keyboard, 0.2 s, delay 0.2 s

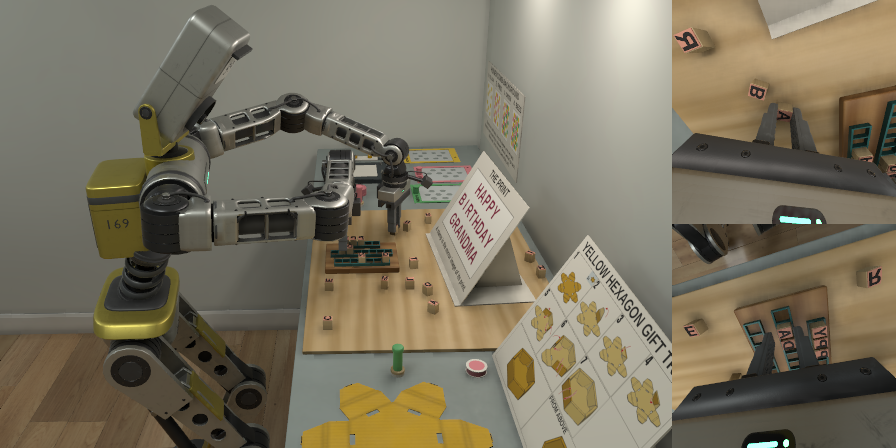R -3 728 1430, 0 100 0, 3 0 100, 28. L 135 755 1576, 0 100 0, -45 0 -89, 19. Base. Camera 790, -1 43 90, 100 3 0

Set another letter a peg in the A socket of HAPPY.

R> d31 r1 s39 e21 L> a4 r26 s6 e8 x5
